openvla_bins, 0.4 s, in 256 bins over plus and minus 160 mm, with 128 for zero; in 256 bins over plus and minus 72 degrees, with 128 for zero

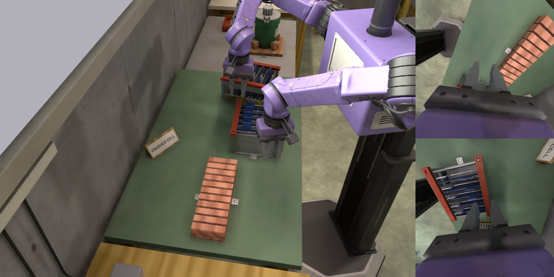R 104 -163 1294, 2 75 66, -98 -10 15, 27. L 185 45 1080, 2 75 67, -99 13 -11, 27. Base. Camera 944, -2 -75 -66

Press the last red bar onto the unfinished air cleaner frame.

done
